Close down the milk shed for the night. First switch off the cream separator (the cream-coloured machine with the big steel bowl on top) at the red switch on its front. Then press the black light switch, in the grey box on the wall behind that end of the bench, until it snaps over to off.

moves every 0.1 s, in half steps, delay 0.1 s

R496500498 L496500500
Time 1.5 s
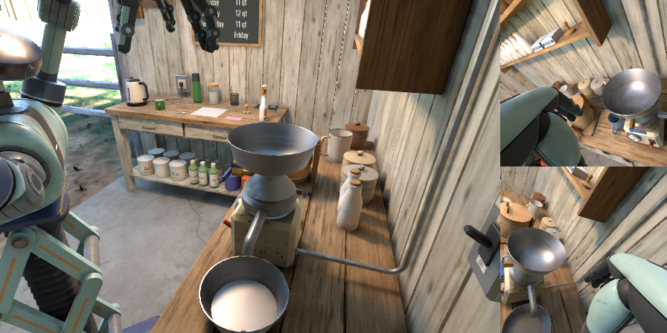C527 R473509363501600499589499546096t515488623i521606624m504606625r487607622e408515303 L441505438501600501411501454096t515512623i521394624m504394625r487393622e365495477

L502512500500504500500
L508534505498510500500
L515560509498518498500
L521580516498524498500
L523594520498528496500
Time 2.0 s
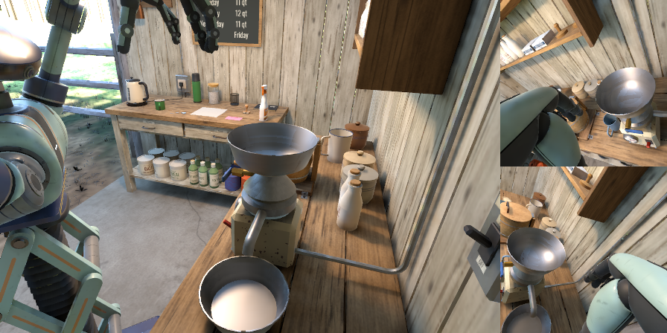C527 R473509363501600500589500546096t515488623i521606624m504606625r487607622e408515303 L444514440502600500407502462096t515512623i521394624m504394625r487393622e366497484

L521602520496530496500e527548586
L517608519496530496500e528552584
L515610519496530496500e528558580
L511610519498530494500
L511612519498528494500
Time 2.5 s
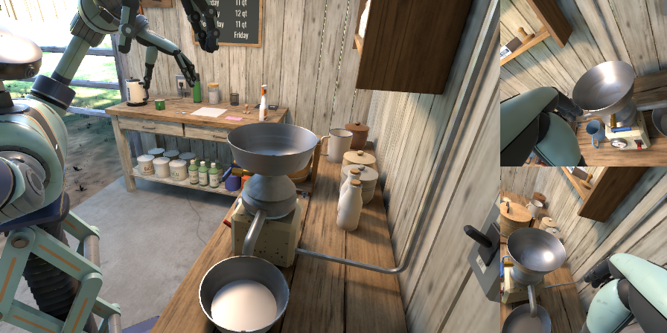C527 R473509363501600499589500546096t515488623i521606624m504606625r487607622e408515303 L450544446506600497401506491096t515512623i521394624m504394625r487393622e369510508

L509610519496526494500
L507610519497526492500
L507612517499526492500e522572556
L505612514499526492500e520574550
L503612514499524490500e520578548
